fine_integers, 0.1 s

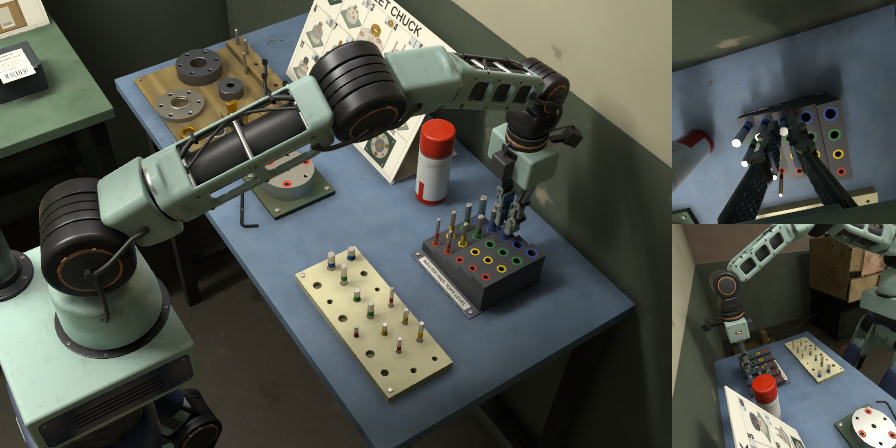R 681 -56 75, 1 1 -100, 0 -100 -1, 12. Base. Camera -52 -704 1080, 35 58 -74, 85 -52 -1
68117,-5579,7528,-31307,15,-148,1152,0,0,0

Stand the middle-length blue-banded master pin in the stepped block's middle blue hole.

68117,-5578,7428,-31305,12,-148,2173,-15,4,0
